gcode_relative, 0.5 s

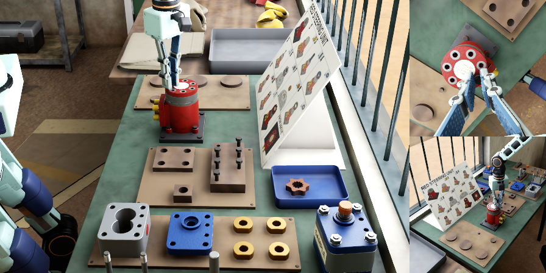R 459 54 968, -1 1 -100, -81 -59 0, 13. Base. Camera 314 -1095 1527, 16 83 -53, 98 -21 -2

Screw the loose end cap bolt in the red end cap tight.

G91 G1 X3.0 Y5.8 Z0.2 A-0.4 B-0.2 C61.0 S19.1
